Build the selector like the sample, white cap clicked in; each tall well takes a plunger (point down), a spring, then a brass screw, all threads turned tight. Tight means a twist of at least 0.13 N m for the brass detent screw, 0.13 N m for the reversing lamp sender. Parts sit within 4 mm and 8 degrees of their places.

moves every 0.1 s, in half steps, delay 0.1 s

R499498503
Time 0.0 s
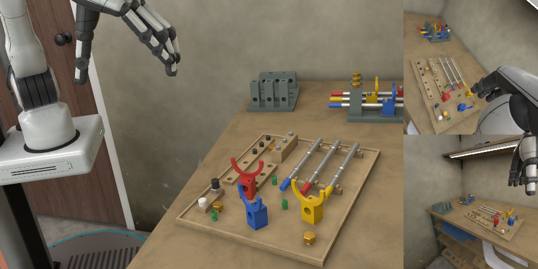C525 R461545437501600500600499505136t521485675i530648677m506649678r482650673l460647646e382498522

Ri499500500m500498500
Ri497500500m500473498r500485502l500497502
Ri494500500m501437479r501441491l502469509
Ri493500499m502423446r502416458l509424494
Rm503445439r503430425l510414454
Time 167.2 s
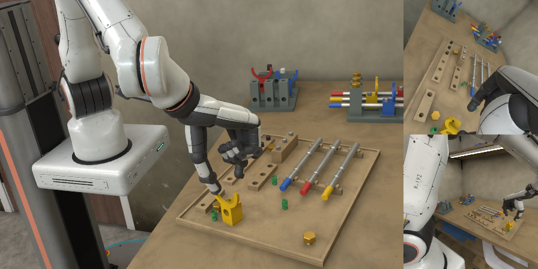C525 R501601427507600493574499567025t521534677i522599678m509562605r486557594l470555585e430500490

R498528501
R498534501
R500532500
R498532501
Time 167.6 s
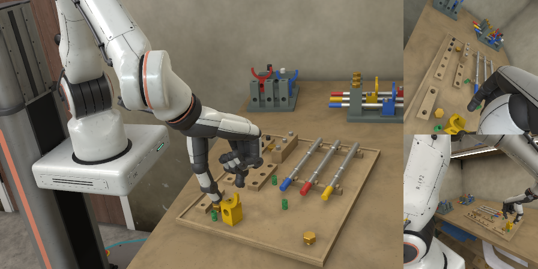C525 R501608427507600493574499567025t521534677i522599678m509562605r486557594l470555585e431501488

R499532503
R499526503
R499520503
R498510501
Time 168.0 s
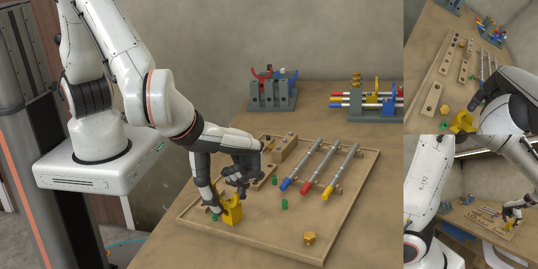C525 R501614427507600493574499567025t521534677i522599678m509562605r486557594l470555585e433502486

hold
hold
Rt500503500i500498500
Rt500505500i500496500
Rt500505500
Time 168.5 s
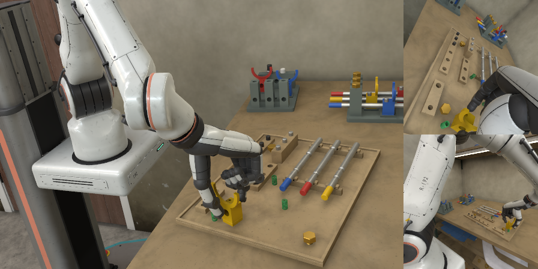C525 R501615427507600493574499567022t521537677i522597678m509562605r486557594l470555585e433502486

Rt500504500i499496500
Rt500504500i499496500
Rt500504500i500496500
Rt500504500i500495500
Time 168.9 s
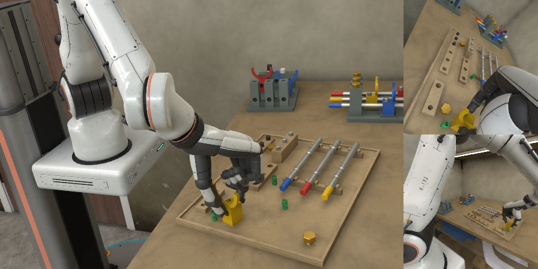C525 R501615427507600493574499567014t522542677i521593678m509562605r486557594l470555585e433502486

Rt500504500i500495500
Rt500500499i500499500
Rt500507498i501493498m500500499r500500498l500500499
Rt501514496i502486496m500500495r500500496l501500496
Rt502519495i503482494r500500496
Rm500500495r500500496l501501496
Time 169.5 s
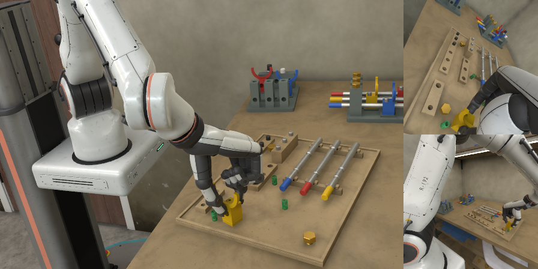C525 R501615427507600493574499567011t521544676i522590678m509562602r486557591l470555582e433502486

Ri502483495m500500496r500500496l501501496
Rt502519495m500500496r500500496
Rm500500496r500501496l500501497
Rm500500496r499501496l500501497
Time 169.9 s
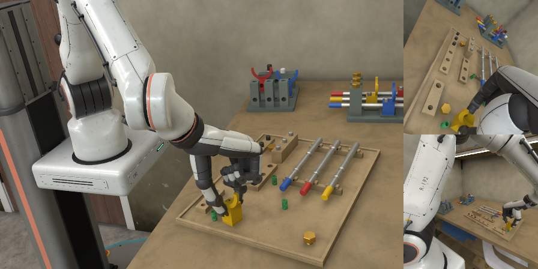C525 R501615427507600493574499567011t522544676i522590678m509563597r487557586l471556577e433502486

Rm500500496r499501496l500501497
Rm500500496r499501497l500501497
Rm500500496r500502497
hold
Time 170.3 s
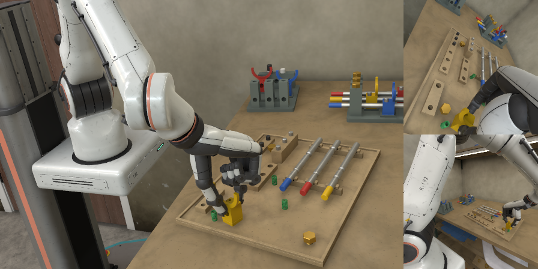C525 R501615427507600493574499567011t522544676i522590678m509563592r486558582l469558574e433502486

Rm500501498r500502498l500501499
hold
R499496503
R499486503
R498480501
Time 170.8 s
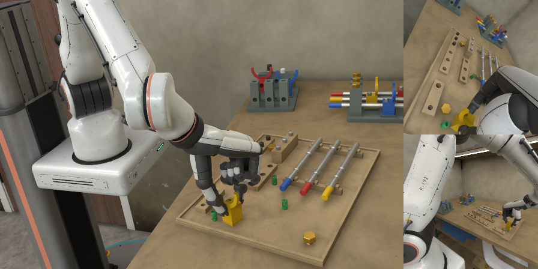C525 R501614427507600493574499567011t522544676i522590678m509564589r486560580l469559572e432502486

R498492501
R498508501499500498500
R498512501
R498508501
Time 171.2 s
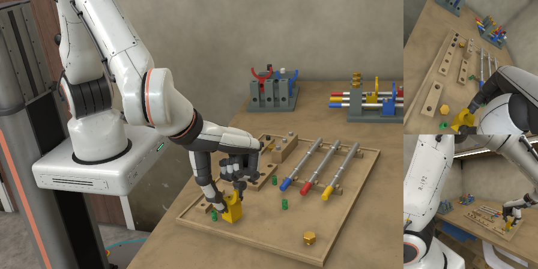C525 R501614427508599493574499567011t522544676i522590678m509564589r486560580l469559572e432502486

hold
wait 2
R498500501t500509498i501491498
Rt500501500i500499500
Rt500499500i500501500
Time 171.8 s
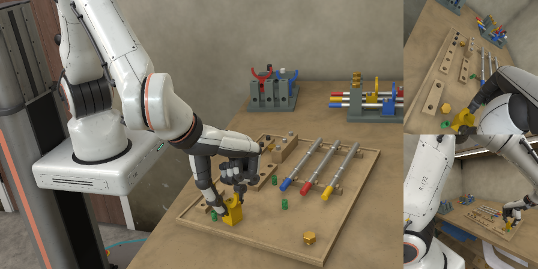C525 R500615427508599493574499567014t521543677i521592678m509564589r486560580l469559572e432502486

Rt500498500i500501500
Rt500498500i500502500
Rt500497500i500502500
Rt500492500i500508500m500499506r500500504l501498504
Ri500506500r500498505l500498504
Rm500499511r500497511l501497508
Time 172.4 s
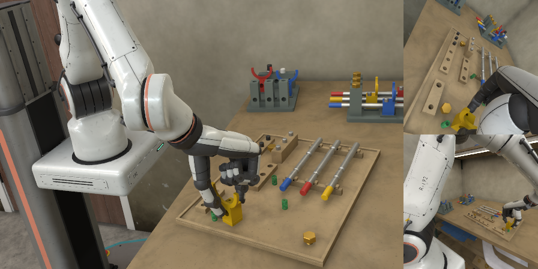C525 R500615427508599493574499567024t521536677i521599678m509563594r486559583l469557575e432502486

Rm499499510r500498508
Rm500500503r500499506l500500504
Rm500500503r500500503l500500502
Rm500500503r500500503l501500503
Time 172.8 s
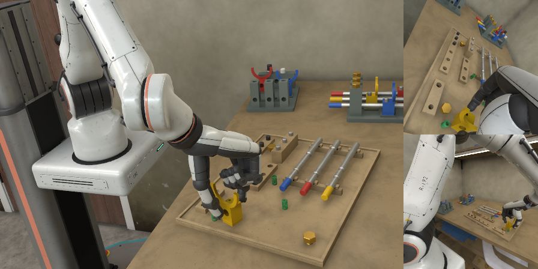C525 R500615427508599493574499567025t521534677i521600678m509562601r486557592l469556582e432502486

Rm499500503l501500502
Rm499500503l501500502
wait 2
Rt500505500i500493499
Rm500501500
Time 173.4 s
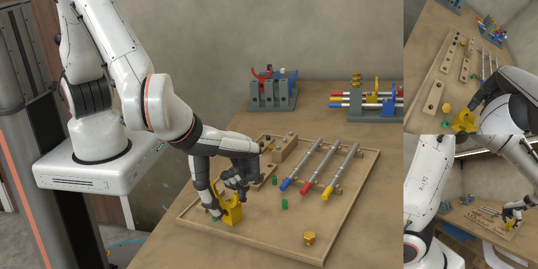C525 R500615427508599493574499567025t521534677i522600679m508561605r486557594l470556584e432502486

Rt500505500
Rt500504500i499496500
Rt500504500
Rt500504500i500496500
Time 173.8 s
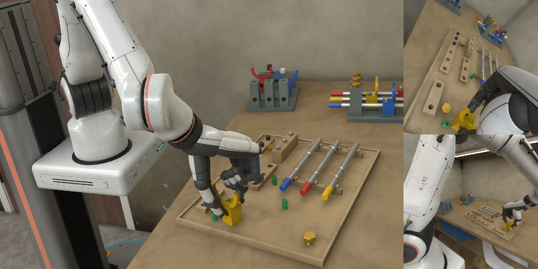C525 R500615427508599493574499567016t521540677i522593678m509562605r486557594l470556584e432502486

Rt500504500i501495500
Rt500504500i500499500
Rt500503499i500496499
Rt501510497i501489497m500500496r500501496l500500497
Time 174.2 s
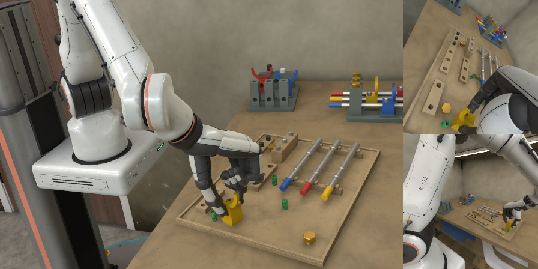C525 R500615427508599493574499567012t522543677i522592678m509562605r486557594l470556584e432502486

R501498502t501517495i502482495r500500496
Rt501518495i502482495m500500495r500500496l501501496
Rt502519495i503482495m500500495r500500496l501501496
Rr500500496
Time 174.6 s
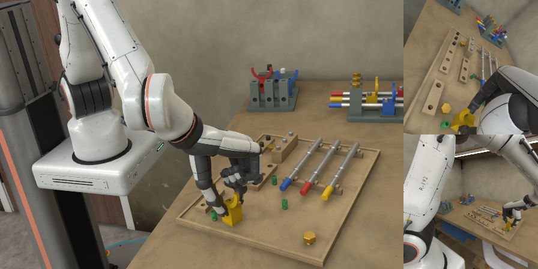C525 R501615427508599493574499567011t521544677i522589678m509562600r486557589l470557580e432502486

Rm500500496r500500496l500501497
Ri502482494m500500496r499501496l500501497
hold
Rm500500496r500501496l500501497
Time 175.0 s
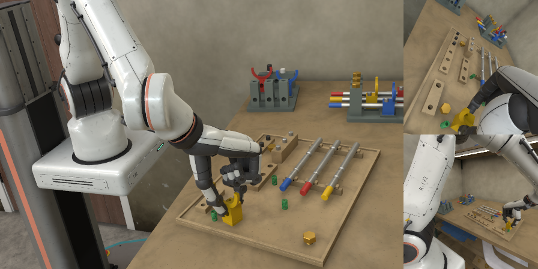C525 R501615427508599493574499567010t522544677i522590678m509562595r486558584l470558576e432502486

Rm500500496l500501497
hold
Rm500501497r499502498l500501498
hold
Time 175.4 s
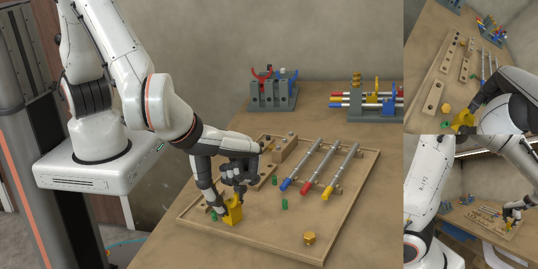C525 R501615427508599493574499567011t522544677i522590678m509563590r486559580l469559572e432502486

hold
R499482503498502501500r500502499
R500470504498506501500
R506472508496514502500
R511482510495524504500
